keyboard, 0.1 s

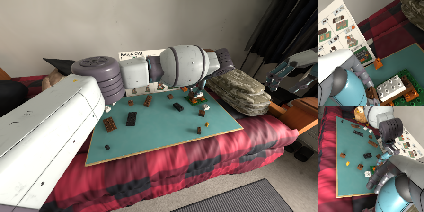R 513 237 373, 0 100 -1, -94 1 35, 45, tips 21 25 153, 34 91 155, 9 91 155. L 213 386 548, -2 100 -1, 42 0 -91, 14, tips 22 -33 153, 24 -80 155, 9 -56 79. Camera 480, 0 68 74, 100 0 0

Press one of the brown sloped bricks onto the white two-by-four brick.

L> f3 w1 x14
